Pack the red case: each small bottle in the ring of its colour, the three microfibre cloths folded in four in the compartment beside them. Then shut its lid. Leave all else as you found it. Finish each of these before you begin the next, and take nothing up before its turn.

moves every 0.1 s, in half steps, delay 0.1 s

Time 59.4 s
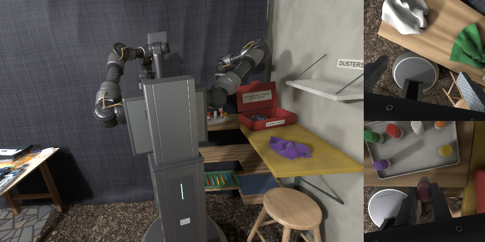C522 R565602572496599514598501521021e607513519 L438569584500600500597500523110e412503525

R593502449e545528413
R595502463e522500420
R600500486e509494439
R602498506e507500463
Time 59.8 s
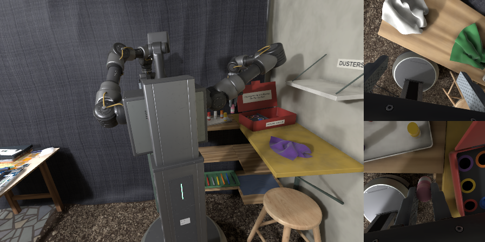C522 R583603562496599513598501521021e617520501 L438570584500600500597500523110e412503525

R604500525
R609502535
R608502539
R606502539
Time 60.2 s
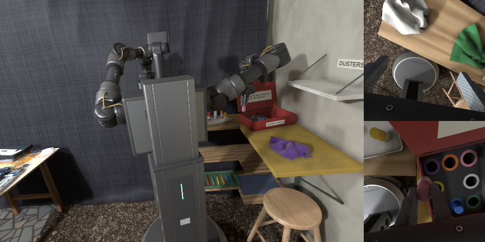C522 R604603565496599513598501521021e619521497 L438570584500600500597500524110e412503525

R602504539
R590510537
R559520525
R527526511
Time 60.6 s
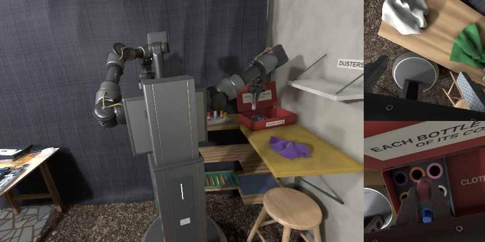C522 R624604573496599513598501521021e618523503 L438570584500600500597500523110e412503525

R506518503
hold
hold
R500500500
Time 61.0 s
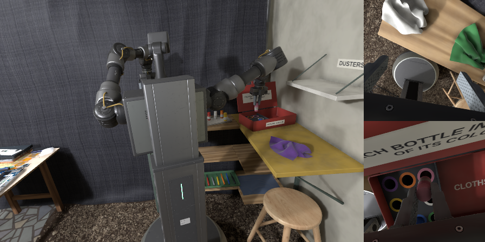C522 R627607574497599513598500521021e619525505 L438570584500600500597500523110e412503525

hold
R500504500
R500512500
R500524500
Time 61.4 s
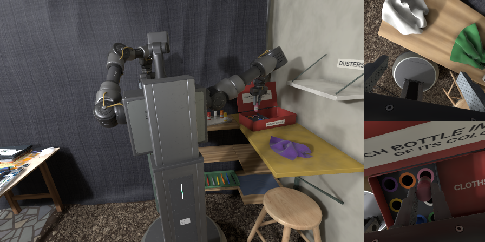C522 R627608574497599513598500521021e619525505 L438570584500600500597500523110e412503525

R500536502
R500538502
R500532502
R500526500
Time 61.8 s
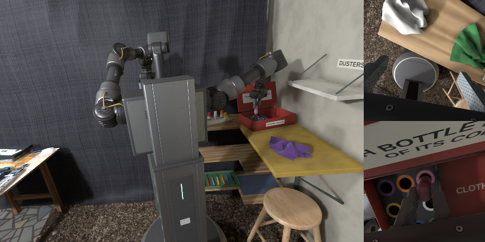C522 R627614575497599513598500521021e620529506 L438570584500600500597500523110e412503525

R500526498
R500526498
R500526500
R498526502e501510506
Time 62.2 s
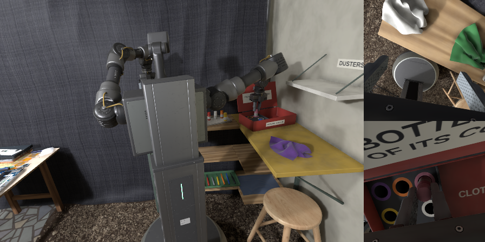C522 R627620575497599513598500521021e622533506 L438570584500600500597500523110e412503525

R498526500
R500522498
R500518500
R500510500
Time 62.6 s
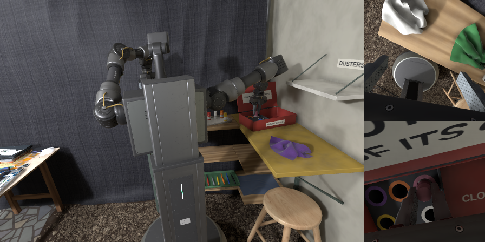C522 R627625575497599513598500521021e622535507 L438570584500600500597500524110e412503525

hold
hold
hold
R500500500
R500500500500500500510
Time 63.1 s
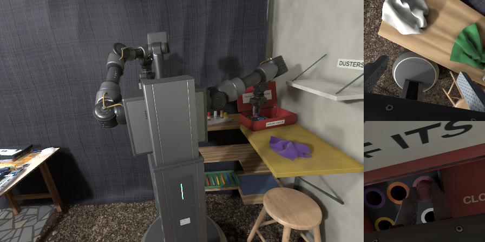C522 R627626575497599513598500521021e622536507 L438570584500600500597500523110e412503525

R500500500500500500505
hold
hold
hold
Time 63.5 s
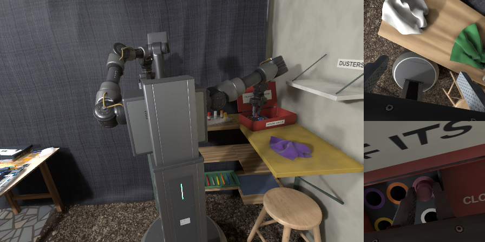C522 R627627575497599513598500521026e622536507 L438570584500600500597500523110e412503525

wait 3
R500484500
R500468500
R498448500
R492438497
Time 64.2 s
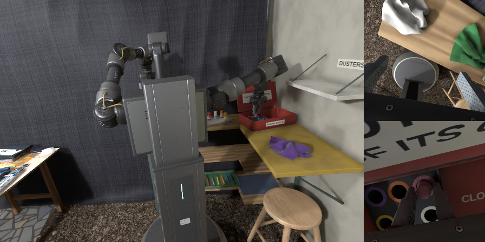C522 R627624575497599513598500521026e622534507 L438570584500600500597500523110e412503525

R471446488
R446466479500500500504
R421484468
R408492463500500500506
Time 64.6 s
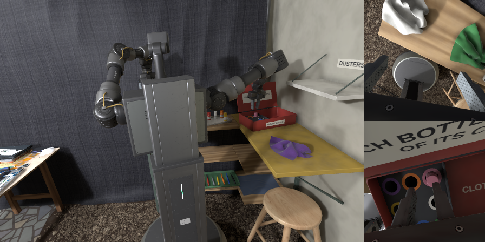C522 R622614573497599514598500521026e621528504 L438570584500600500597500523110e412503525

R400498462
R400500462e497490492
R401500466
R405500472498500502504
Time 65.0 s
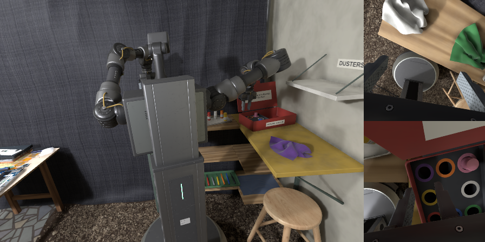C522 R603613565498599514598499521032e621527499 L438569584500600500597500524110e412503525

R409500489
R416502508
R425504533
R433506554
